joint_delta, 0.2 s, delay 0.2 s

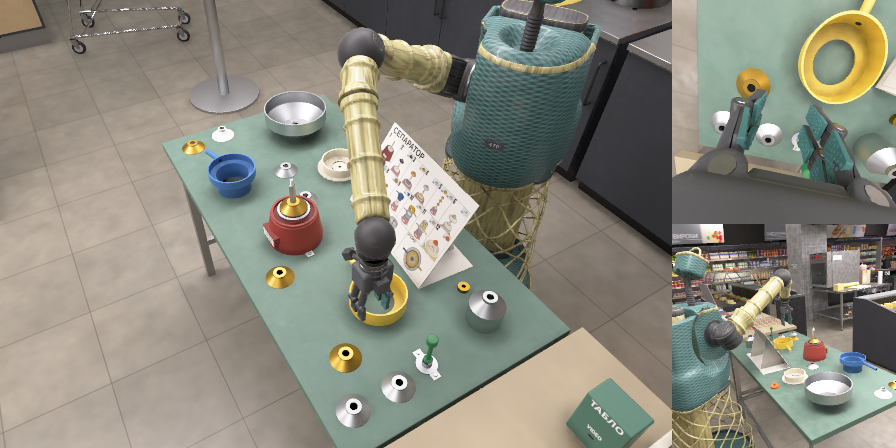R joints 123 13 37 74 -41 -65 -24, 896 -96 169, -1 0 -100, -85 53 1, 54. Torso joints 539. Base. Camera 1599 177 1192, -62 -33 -71, -47 89 0

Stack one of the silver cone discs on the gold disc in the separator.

R413425526369499483458500 B500500500
